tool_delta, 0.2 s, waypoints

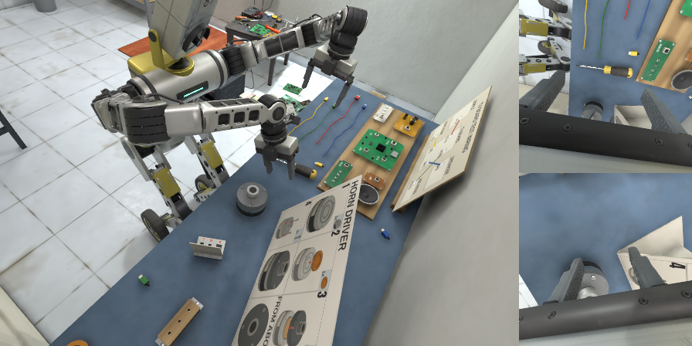R 127 643 542, 26 95 -15, 82 -30 -49, 63. L 239 499 743, -12 99 -7, 81 5 -59, 107. Base. Camera 1538, 8 77 64, 99 -10 0

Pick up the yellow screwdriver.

R528505512503503542494 L495495488506497479496 B500500500
